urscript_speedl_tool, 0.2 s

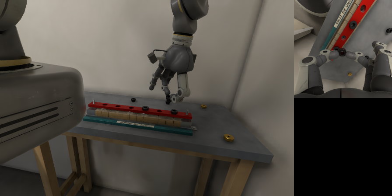R 90 151 456, -6 98 17, -37 -18 91, 18, tips 0 -23 158, 30 95 176, 0 18 160, -30 99 175. Base. Camera 268, 2 33 94, 100 -5 0

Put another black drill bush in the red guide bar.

speedl(in_tool([0.110, 0.037, 0.038, -0.04, 0.01, 0.01]), a=5)
rq_move(249)
set_thumb([0.000, 0.000, 0.000])
set_index([0.000, 0.000, 0.000])
set_middle([0.000, 0.000, 0.000])
set_ring([0.000, 0.000, 0.000])
set_base([0.000, 0.000, 0.00])
